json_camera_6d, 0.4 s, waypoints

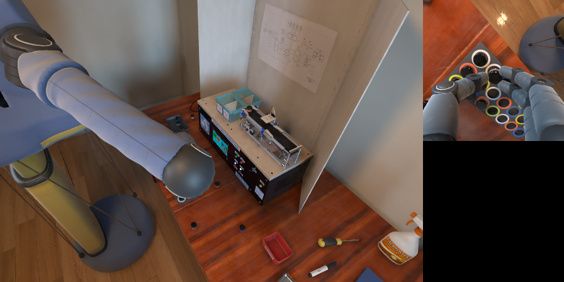R -172 240 1201, 0 71 71, -96 -20 20, 18, tips 0 -21 176, 15 20 178, -15 20 178. Base. Camera 1077, 1 -71 -71
{"arm": {"position": [-0.172, 0.240, 1.201], "rotation": [-0.277, 0.680, -0.679, -0.961, -0.196, 0.196], "gripper": 0.018, "thumb": [0.000, -0.021, 0.176], "index": [0.015, 0.020, 0.178], "middle": [-0.015, 0.020, 0.178]}, "base": [0.000, 0.000, 0.000]}

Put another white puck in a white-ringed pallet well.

{"arm": {"position": [-0.170, 0.242, 1.204], "rotation": [-0.268, 0.681, -0.682, -0.963, -0.190, 0.189], "gripper": 0.003, "thumb": [0.000, -0.015, 0.173], "index": [0.015, 0.015, 0.176], "middle": [-0.015, 0.014, 0.176]}, "base": [0.000, 0.001, 0.000]}
